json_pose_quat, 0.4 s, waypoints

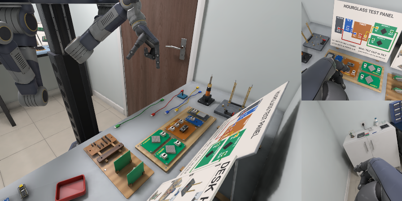R 365 -463 325, 83 -24 -51, -25 -97 4, 72, tips 15 -12 123, 16 105 124, 6 43 75, -10 40 66, -21 39 60. L 490 62 299, 14 -57 -81, -78 -57 26, 72, tips 15 12 123, 16 -105 124, 6 -43 74, -10 -40 66, -21 -39 59. Base. Camera 913 -362 491, -57 63 -53, 74 68 1
{"right": {"position": [0.365, -0.463, 0.325], "rotation": [0.079, 0.862, -0.103, 0.490], "gripper": 0.072, "thumb": [0.015, -0.012, 0.123], "index": [0.016, 0.105, 0.124], "middle": [0.006, 0.043, 0.075], "ring": [-0.010, 0.040, 0.066], "little": [-0.021, 0.039, 0.060]}, "left": {"position": [0.490, 0.062, 0.299], "rotation": [0.239, 0.866, -0.395, 0.192], "gripper": 0.072, "thumb": [0.015, 0.012, 0.123], "index": [0.016, -0.105, 0.124], "middle": [0.006, -0.043, 0.074], "ring": [-0.010, -0.040, 0.066], "little": [-0.021, -0.039, 0.059]}, "base": [0.000, 0.000, 0.000]}

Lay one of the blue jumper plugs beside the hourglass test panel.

{"right": {"position": [0.365, -0.463, 0.326], "rotation": [0.080, 0.862, -0.102, 0.491], "index": [0.016, 0.106, 0.124], "middle": [0.006, 0.044, 0.075]}, "left": {"position": [0.541, 0.192, 0.292], "rotation": [0.062, 0.834, -0.528, 0.148], "index": [0.016, -0.106, 0.124], "little": [-0.021, -0.039, 0.060]}}
